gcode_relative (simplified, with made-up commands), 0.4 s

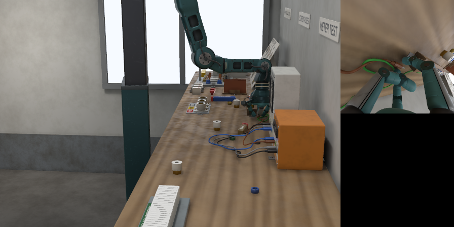R 431 86 861, 5 50 -86, 10 86 50, 33, tips 0 29 107, 19 11 153, -19 11 152. Base. Camera -57 -1872 1398, 4 97 -25, 100 -5 -2

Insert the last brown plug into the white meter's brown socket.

G91 G1 X1.9 Y-0.2 Z-0.2 A0.0 B0.0 C0.0 S32.8
